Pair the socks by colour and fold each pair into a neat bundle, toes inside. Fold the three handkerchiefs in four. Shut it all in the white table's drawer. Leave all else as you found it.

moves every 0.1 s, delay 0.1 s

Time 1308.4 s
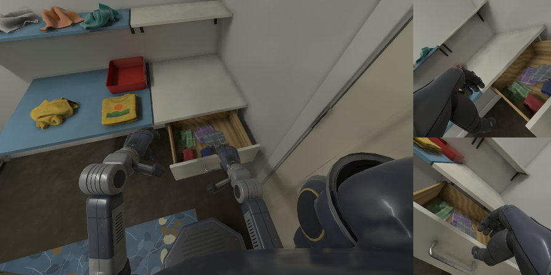C555 R515654330489591541475458587031t515524625i521570625m504570625r487571622l473573609e543616210 L452621324502594534493534406063t514492624i521415626m504414625r487414622l473412609e446632222 E485555

hold
hold
R498504499t500505500i500495500m500495500r500495500l500496500
R497508498
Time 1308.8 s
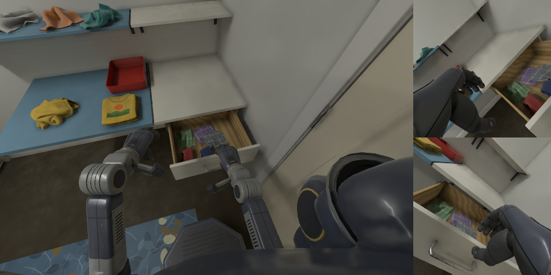C555 R515654330489591541475458587031t515524625i521570625m504570625r487571622l473573609e543616211 L452621324502594534493534406063t514492624i521415626m504414625r487414622l473412609e446632223 E485555

R497511498t500502500i501500500m499500500l500495500
R497514497t501509498i500497499m500499499r500498500
R497516497t500501500i500499500m500499500
R496518497
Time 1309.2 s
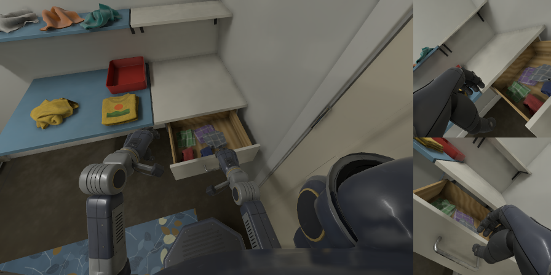C555 R514659329489591541475458587020t515531624i521566625m504567625r487566622l473567609e544616211 L452621324502594534493534406063t514492624i521415626m504414625r487414622l473412609e446632223 E485555

R497518498
R498518498t500498500
R498518499
R498518499
